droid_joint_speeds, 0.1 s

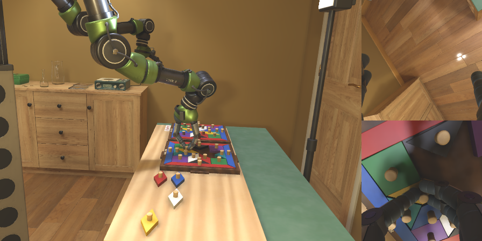R joints 19 8 70 24 -103 48, 452 -317 49, 1 -11 -99, 41 -91 10, 2, tips 0 -10 145, 12 5 145, -12 13 147. L joints 0 37 61 0 -110 0, 727 221 255, 48 0 -88, -88 0 -48, 126, tips 0 75 145, 12 -74 147, -12 -74 147. Torso joints 831. Base. Camera -350 -1049 427, 70 67 -25, 70 -71 4

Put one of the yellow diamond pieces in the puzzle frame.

[0.01, -0.02, 0.04, 0.03, 0.00, 0.09, 1.00, 0.000, -0.020, 0.000, 0.000, 0.000, 0.000, 0.000, 0.030, 0.010, 0.00, 0.00, 0.00, 0.00, 0.00, 0.00, 0.00, 0.000, 0.000, 0.000, 0.000, 0.000, 0.000, 0.000, 0.000, 0.000, 0.000, 0.000, 0.000, 0.00]
